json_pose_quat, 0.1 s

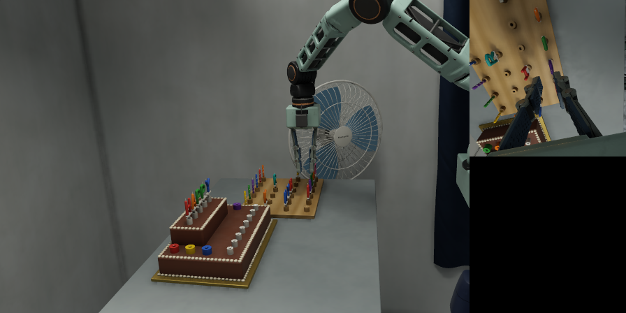R 499 -215 123, 0 1 -100, -100 -1 0, 24. Base. Camera 302 1108 539, 29 -92 -27, -96 -28 -8
{"arm": {"position": [0.499, -0.215, 0.123], "rotation": [0.006, -0.711, 0.703, 0.003], "gripper": 0.024}, "base": [0.000, 0.000, 0.000]}

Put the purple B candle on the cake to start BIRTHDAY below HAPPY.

{"arm": {"position": [0.491, -0.225, 0.110], "rotation": [0.002, -0.711, 0.703, 0.003]}}
